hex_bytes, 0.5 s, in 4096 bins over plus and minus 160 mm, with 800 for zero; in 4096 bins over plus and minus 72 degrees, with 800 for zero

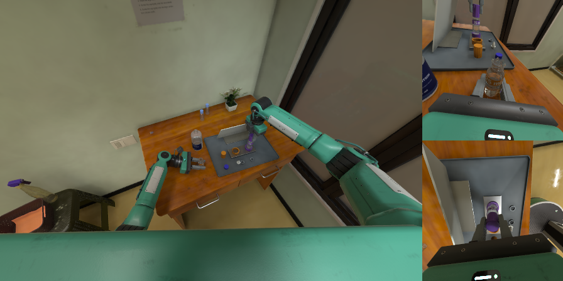R 222 654 536, 1 100 -1, 44 -1 -90, 27. L -45 753 421, 94 33 5, 5 1 -100, 30. Base. Head -1 52. Camera 775, 0 79 62, 100 0 0

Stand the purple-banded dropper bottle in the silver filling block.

80480387E800800800D07801804801800800800C6A800800800800800
